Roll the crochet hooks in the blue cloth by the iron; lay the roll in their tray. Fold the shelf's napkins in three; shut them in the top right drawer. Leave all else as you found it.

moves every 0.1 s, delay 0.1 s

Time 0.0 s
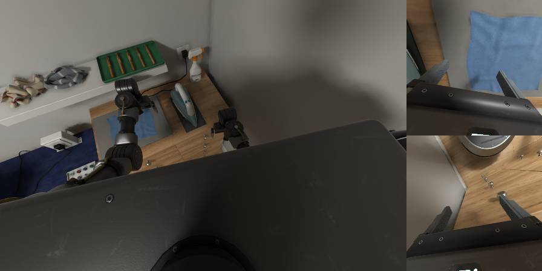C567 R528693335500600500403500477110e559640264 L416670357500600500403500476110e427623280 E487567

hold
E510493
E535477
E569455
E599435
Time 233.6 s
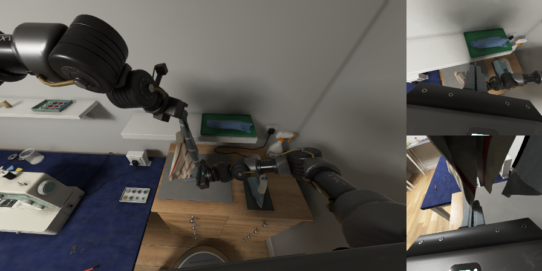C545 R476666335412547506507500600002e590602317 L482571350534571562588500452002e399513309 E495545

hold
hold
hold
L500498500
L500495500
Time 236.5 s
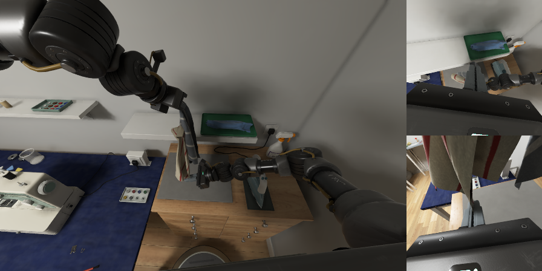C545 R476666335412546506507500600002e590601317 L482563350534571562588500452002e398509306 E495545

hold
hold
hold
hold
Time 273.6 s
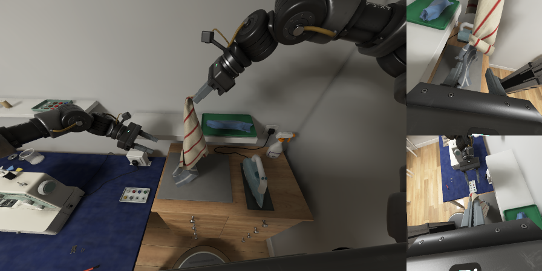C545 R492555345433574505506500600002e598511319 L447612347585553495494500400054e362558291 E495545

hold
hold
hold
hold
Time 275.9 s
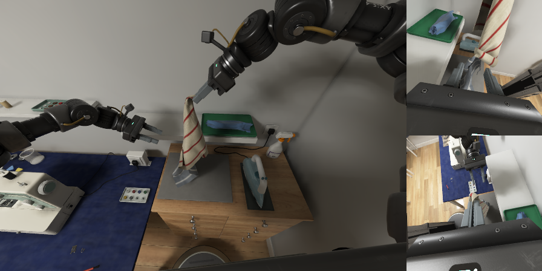C545 R492555345433574505506500600002e598511319 L454604356590542494494500400040e368559298 E495545

L525489509500500493497
L527491505500500494495
L529494502500500495500
L530495501500500496500
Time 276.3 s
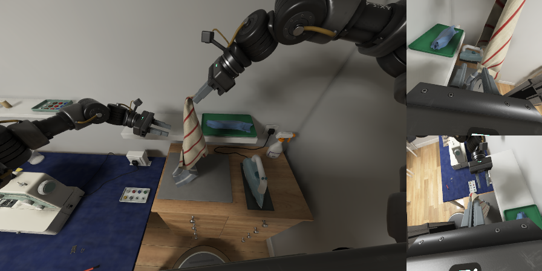C545 R492555345433574505506500600002e598511319 L464601359594535494493500400035e372562301 E495545

L528496501500500497500
L522498500500499498500
L512499499
L504500499500500499497
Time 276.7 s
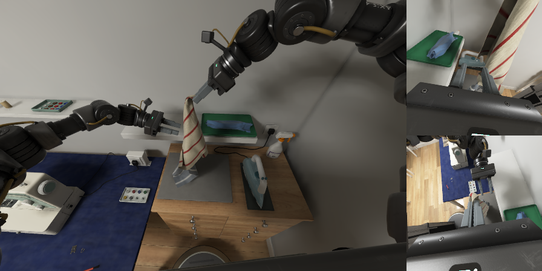C545 R492555345433574505506500600002e598511319 L474599359595531494494500400035e376566304 E495545

L499500499500500499497
L499500500500500500500
hold
hold
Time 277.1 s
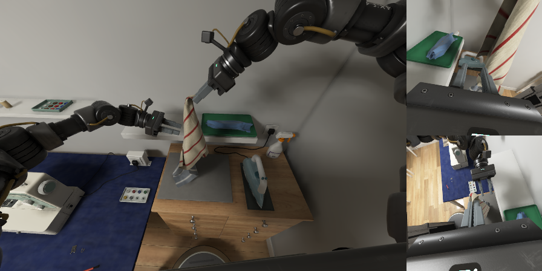C545 R492555345433574505506500600002e598511319 L474599359595531494494500400032e377566304 E495545

hold
hold
L500500499
hold
hold
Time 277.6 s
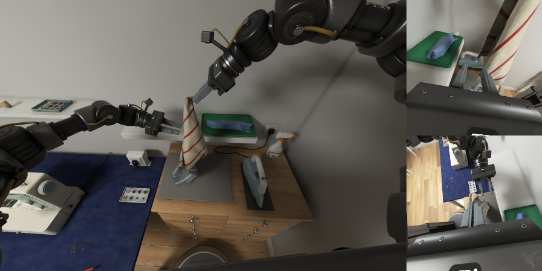C545 R492555345433574505506500600002e598511319 L474599359595531494494500400032e377566304 E495545

hold
L501500500
L505500499
L510501499
L515501498
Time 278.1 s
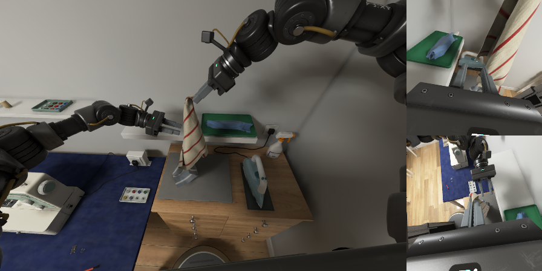C545 R492555345433574505506500600002e598511319 L476600359595531494494500400032e378567305 E495545

L519501498
L521502498
L522502498
L522502498
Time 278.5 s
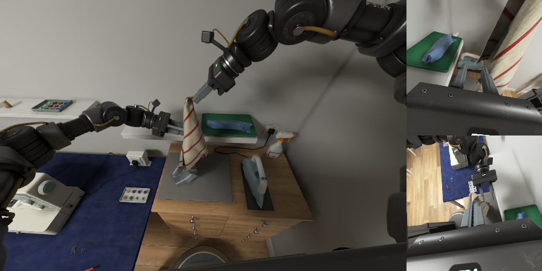C545 R492555345433574505506500600002e598511319 L483601358595531494494500400032e382569307 E495545

L520502498
L516501498
L512501498
L507500499
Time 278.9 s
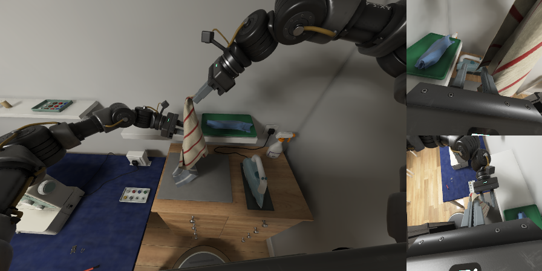C545 R492555345433574505506500600002e598511319 L491601358595531494494500400032e386570309 E495545

hold
hold
L499500500
hold
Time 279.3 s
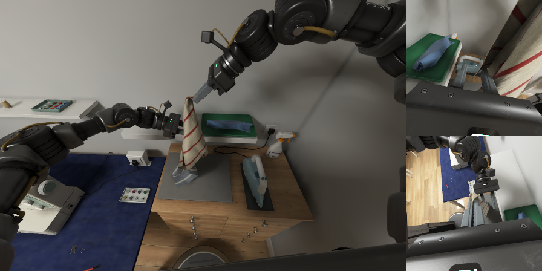C545 R492555345433574505506500600002e598511319 L492601358595531494494500400032e386570310 E495545

L500500500500500500493
hold
hold
hold
L500500500500500500493
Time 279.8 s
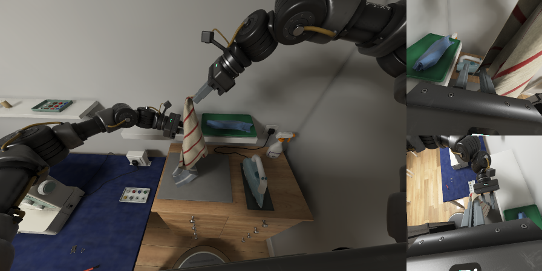C545 R492555345433574505506500600002e598511319 L492601358595531494494500400025e386570310 E495545

hold
L500500499500500500493
hold
L500500500500500500496
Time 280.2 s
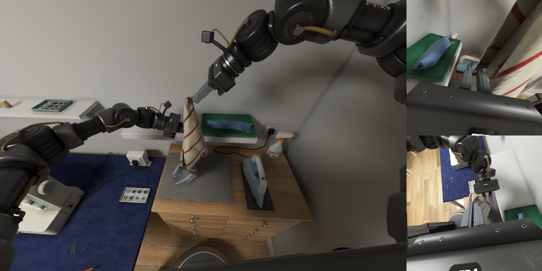C545 R492555345433574505506500600002e598511319 L492601358595531494494500400011e386570310 E495545

hold
L500499500500500500497
hold
hold
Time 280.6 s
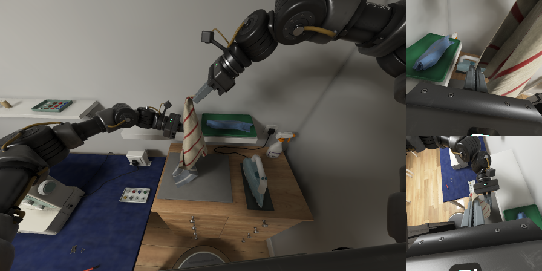C545 R492555345433574505506500600002e598511319 L492601358595531494494500400002e386570309 E495545

hold
hold
L500500500500500500504
hold
hold
L500500499
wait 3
R502500499500500498500 L494499500501500502500
R504501499500500497500 L487498499501500505500
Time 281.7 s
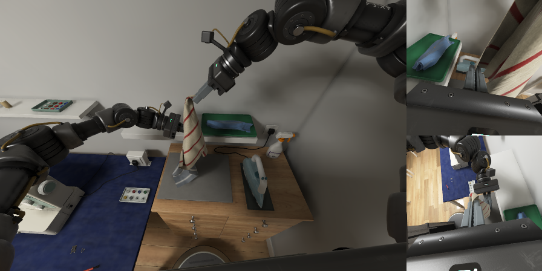C545 R493555345433574505506500600002e598511319 L492601358595531494494500400002e386570309 E495545

R506501499501500496500 L481497498502500508500
R507501498501500495500 L479496497502500509500
R508501498502500494500 L477495496502500510500
R509502498502500493500 L479493496502500510500
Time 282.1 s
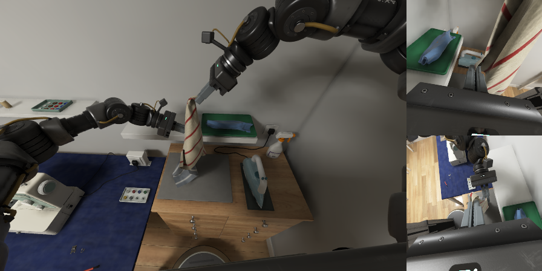C545 R495556345438578505506498600002e597508317 L484600357591541495494502400002e381562308 E495545

R509503498501500493500 L481492496503500511500
R510504498501501493500 L482492495503500511500
R510505498502501493500 L483490495503499511500
R510505498502500493500 L483489495502499511500
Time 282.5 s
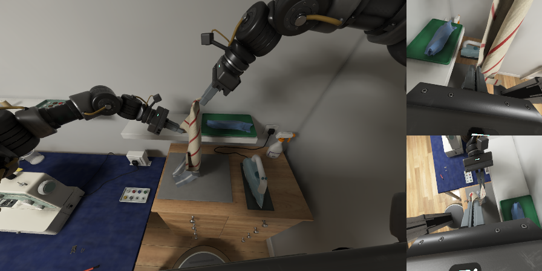C545 R499557344445583507506496600002e596505316 L477597355585553497494505400002e378554306 E495545

R509506497502500494500 L484488494503500511500
R510507497502501494500 L485488494503500511500
R510507498502501494500 L487487494503499510500
R510507498502500493500 L489486494502499510500
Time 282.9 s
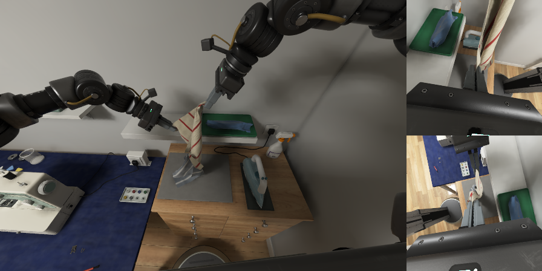C545 R503559343453588510507492599002e595502315 L470593353575566500494508400002e376544304 E495545

R508507497502500493500 L491486493502499511500
R508507497502501493500 L493485493503499511500
R507507498501501494500 L495485493503499511500
R507507498501501494500 L495484493503499511500
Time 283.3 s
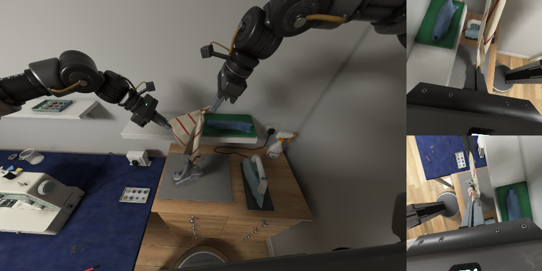C545 R507563342463592513506489599002e592499314 L466586350563577505494511401002e377532303 E495545

R507507498502501494500 L496483493503499511500
R507507497502500495500 L496483492502499510500e509471496
R507508497502500495500 L496482492502499510500e511471496
R506508497502501494500 L496482492503498510500
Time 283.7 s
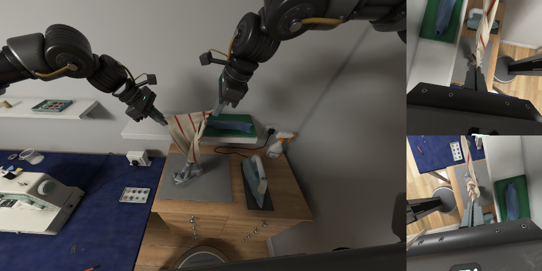C545 R509565341470594515506486599002e590498314 L464580347552585508494513401002e379523302 E495545

R506507498502501494500 L497481492503499511500
R505506498502501495500 L496482493502499510500
R504506498501501496500 L497485495502499508500
R503505498501500497500 L499489496502499506500
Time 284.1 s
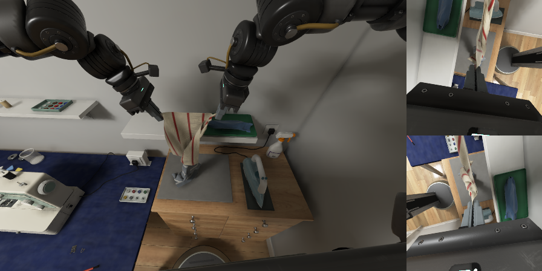C545 R512569341478596518506483598002e587496314 L462571344538592513494516402002e385511300 E495545

R501502500500500498500 L499494497
R500500500500500499500
hold
hold
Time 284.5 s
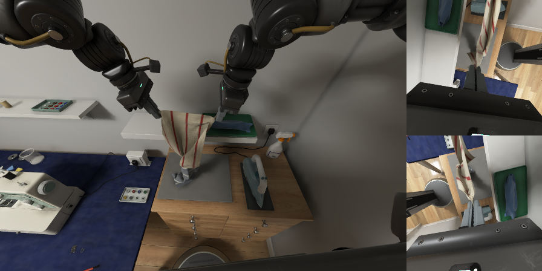C545 R512570340480596518506483598002e586496314 L462569343534593515494518402002e386509299 E495545

R500500500
hold
hold
hold
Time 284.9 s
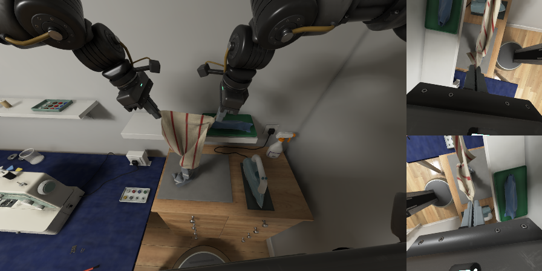C545 R512570340480596518506483598002e586496314 L462569343534593514494518402002e386509299 E495545

hold
hold
hold
hold
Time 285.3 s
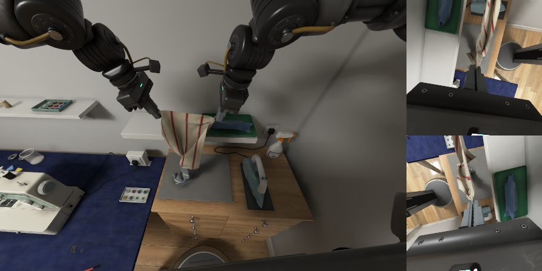C545 R512570340480596518506483598002e586496314 L462569343534593514494518402002e386509299 E495545

hold
hold
hold
hold
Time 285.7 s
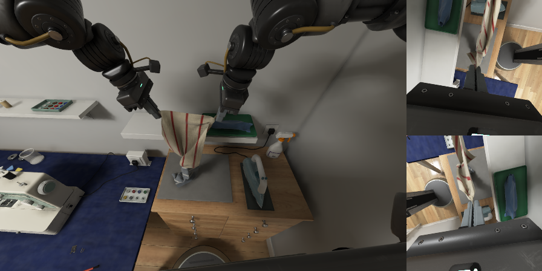C545 R512570340480596518506483598002e586496314 L462569343534593514494517402002e386509299 E495545

hold
hold
hold
hold
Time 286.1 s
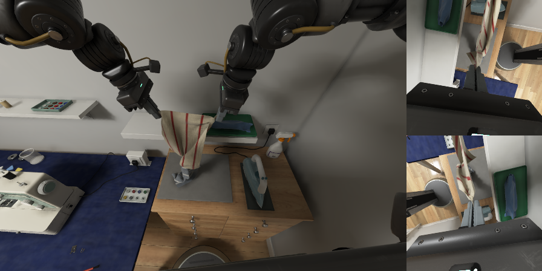C545 R512570340480596518506483598002e586496314 L462569343534593514494517402002e386509299 E495545

hold
hold
hold
R501491505e499493495 L500490506
R501481512501500500500 L501481512
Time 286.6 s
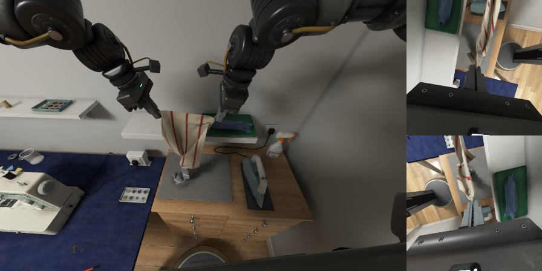C545 R512569340480596518506483598002e586496314 L462569343534593514494517402002e386509299 E495545

R502475519502500500500 L501475519501500500500
R503475523502500500500 L501475523502500500500e517481497
R503480527502500500500 L501480527503500500500e519480497
R503487530502500500500 L502487530
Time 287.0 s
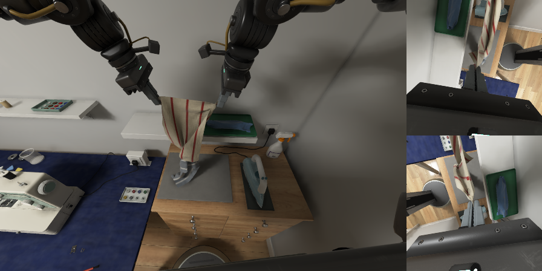C545 R513560349480596520506481598002e584492311 L462559352534593515494519402002e392503299 E495545

R503498535503500500500 L502497535503500500500
R502507538503500501500 L502506539503499501500
R502514534503500501500 L501514534503499501500
R502518525503500501500 L501518524503500501500
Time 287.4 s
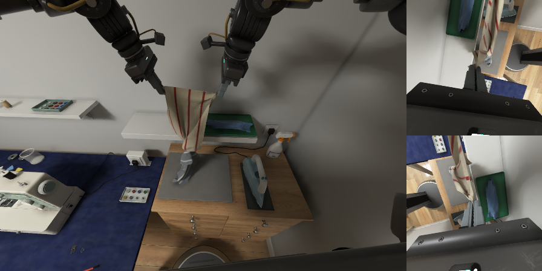C545 R514560365479595523506477597002e581494314 L463560368533592519494522403002e403501303 E495545

R501523512503500501500 L501523512
R500528502502500501500 L500528503
R499533499 L499534499502499500500
R499537500501500501500 L500538499
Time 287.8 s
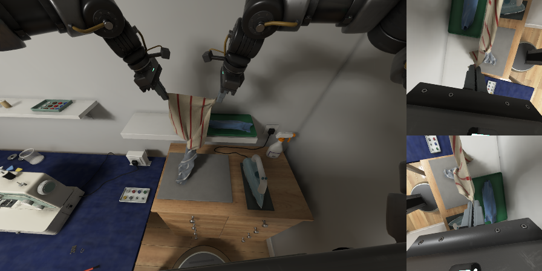C545 R514570368478594526506475597002e582499317 L463570371533592521494524403002e403506306 E495545

R500541501 L500541501501500501500
R501541501501500501500e506520510 L500540502
R501539499501499501500 L500539499
R500536496 L500537496
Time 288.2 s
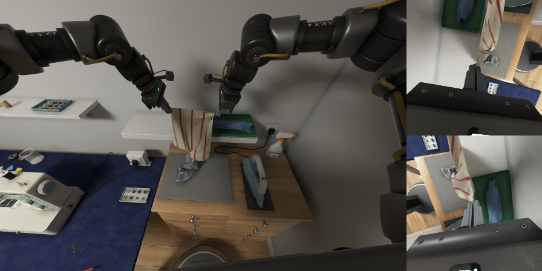C545 R514589368477594527506474596002e584510323 L463588371532592522494525403002e399518310 E495545

R499535492500500501500 L499535493501500501500
R499535491500500501500 L499534491
R500535489 L499534489
R500534488500500502500 L499534488
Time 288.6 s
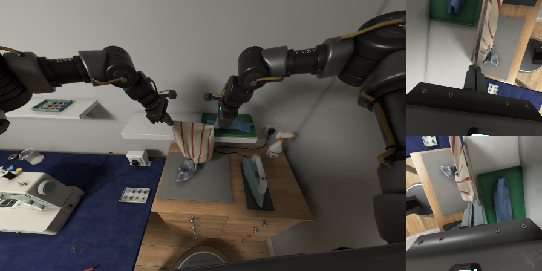C545 R514604365476593527506474596002e586520327 L463603368531592523494526404002e396526313 E495545

R500531486 L499531486500499501500
R499528483500499501500 L499529482
R499526477 L499526478
R498525473500500501500e500512504 L498525474
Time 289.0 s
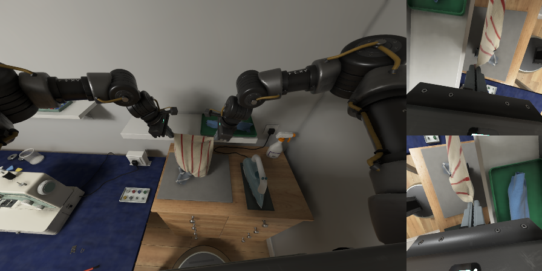C545 R514616358474593526506474596002e587528329 L462616361530593523494526404002e392534313 E495545

R498524471500500501500 L498524471
R498524471 L498524470500500501500
R498525471500500501500 L498524472
R498525472 L499525473
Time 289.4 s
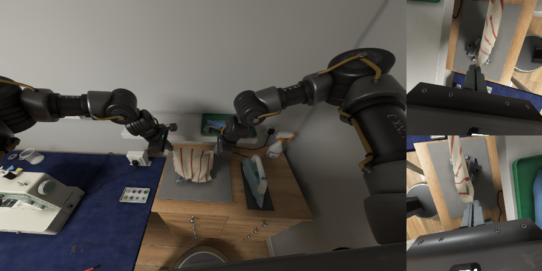C545 R513627346473593527506474596002e586534331 L462626349529593523494526404002e389540312 E495545

R499524473500499501500 L499525473
R499524473500499501500 L498525473
R498524474 L498524473500500501500
R498524474 L498524473
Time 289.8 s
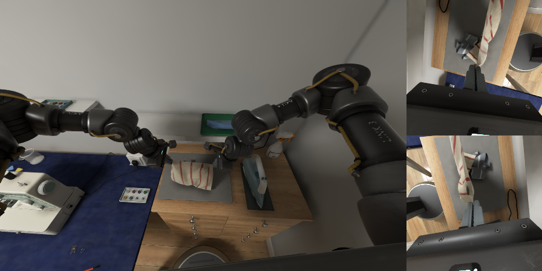C545 R512637335472592527506474596002e584543333 L461637338528593523494526404002e386547311 E495545

R498525474500500501500e488521504 L498525474
R499525474 L499525475
R499526475 L499526476
R499526476 L498526476
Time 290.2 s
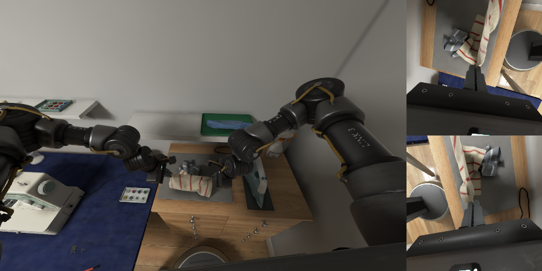C545 R512648324471592527506474596002e578552334 L461647327528593523494526404002e385556311 E495545

R499528476 L498528476
R498528477 L499528476
R498529477 L499529477e500525496
R499529478 L499529478
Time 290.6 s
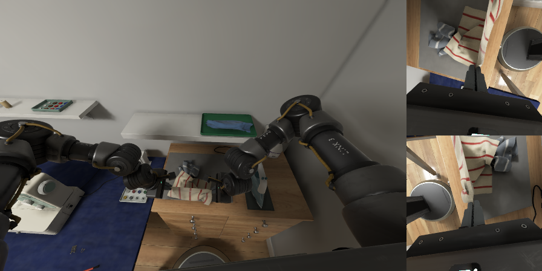C545 R511660314471592526506474596002e573566334 L460659317528593523494526403002e384567309 E495545

R500529479 L499529479
R499529480 L499530480
R498529481 L498530481
R499528483e510540485 L498528483
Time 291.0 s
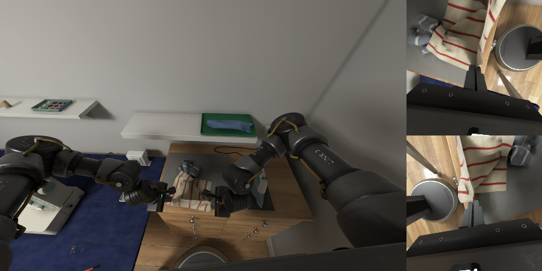C545 R510672306471592526506474596002e572580331 L459671309528593523494525403002e383579305 E495545

R500524486e514536485 L499523487
R501517491 L500517491
R501509496 L500510495
R500503498 L500503498
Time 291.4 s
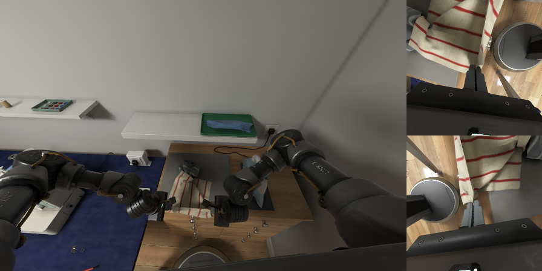C545 R510679302471592527506474596002e575590327 L459679305528593523494526403002e382586302 E495545

hold
hold
hold
hold
R501503498 L500502499
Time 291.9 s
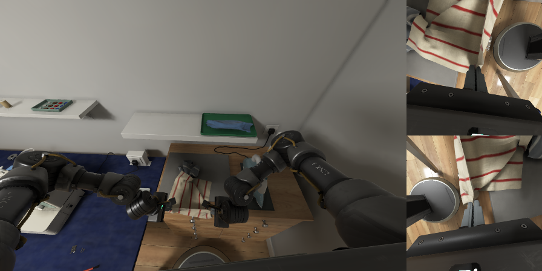C545 R510680301471592526506474596002e576591326 L459679305528593523494526404002e382587301 E495545

R501507496 L499505498
R501510493 L498507497
R500511492 L497508497
R500512491 L497509496
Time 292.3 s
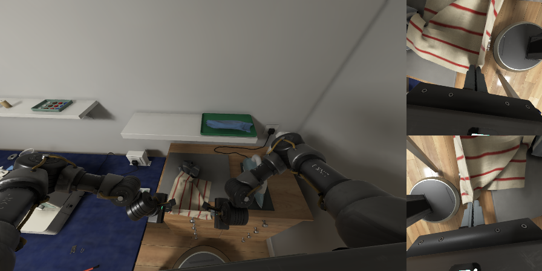C545 R511682300471592526506474596002e576594325 L459681304528593523494526404002e381588300 E495545

R501512491e509516490 L497509496
R502510492e512517488 L498508497
R502508494e511514489 L499506498
R502505497e507508494 L499503499
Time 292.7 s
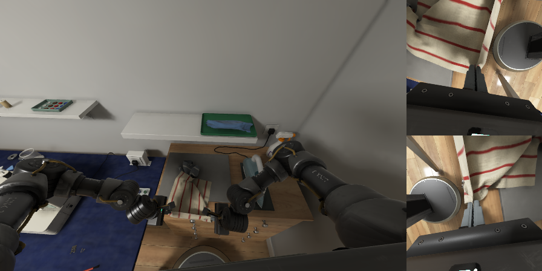C545 R511687296471592527506474596002e580601320 L458685302528593523494526403002e380591297 E495545

hold
R501500500
hold
hold
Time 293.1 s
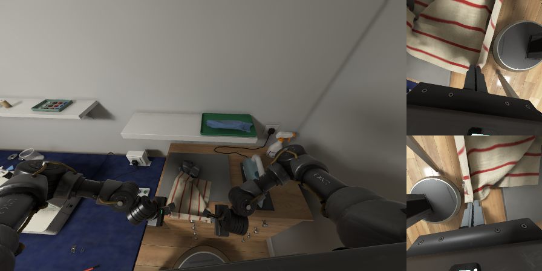C545 R511688296471592527506474596002e581602319 L458685302528593523494526404002e380591297 E495545

R501500500500500500520
hold
hold
hold
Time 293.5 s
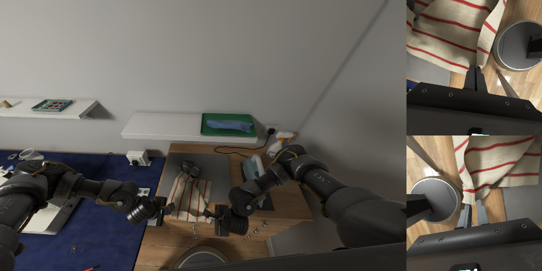C545 R511688296470592526506474596022e581602319 L457685302528593523494526404002e380591297 E495545

hold
hold
hold
hold
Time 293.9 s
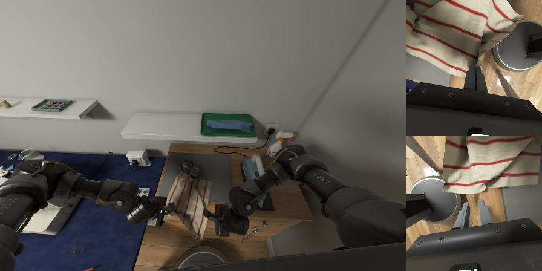C545 R511688296471592526506474596022e581602319 L457685302528593523494526404002e380591297 E495545

R505490500
R510480501
R512474504
R511474508500500499495
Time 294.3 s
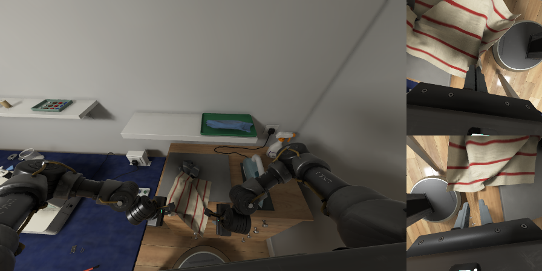C545 R514683296470592526506474596022e583598322 L457685302528593523494526404002e380591297 E495545

R506480516
R501487525500500498493
R498492536500501498494
R497494543500500498494
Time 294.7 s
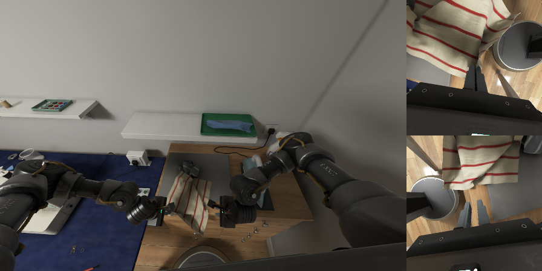C545 R515675304472592527506474596011e583588326 L457685302528593523494526404002e380591297 E495545

R496496546500500499497e506479506
R495497544500500499500
R493502540500501499500
R492508536500501498497
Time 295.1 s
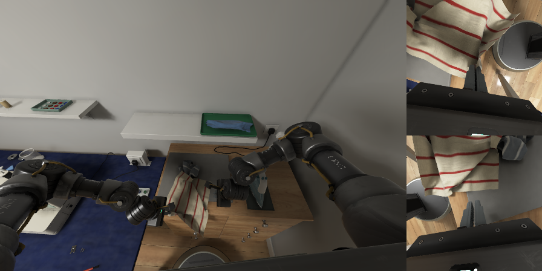C545 R513673322474593526506474596006e584581329 L457685302528593523494526404002e380591297 E495545

R491515533
R490519530500500498500
R491519524
R493515517
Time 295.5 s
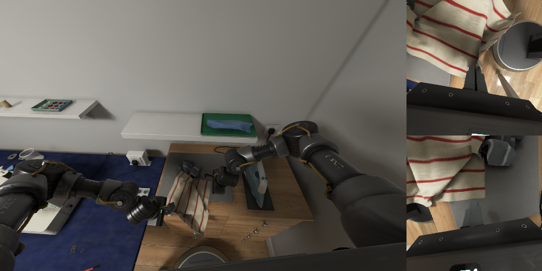C545 R510680336477594526506474597000e579583329 L457685302528593523494526404002e380591297 E495545

R497509509
hold
hold
hold
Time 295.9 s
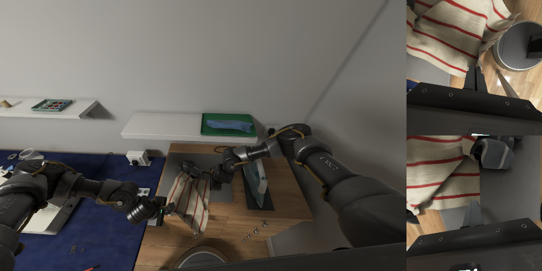C545 R508683339477594526506474596000e578585328 L457685302528593523494526404002e380591297 E495545

hold
R497496505503500501508
R494492512505499502517
R492488518508499503500
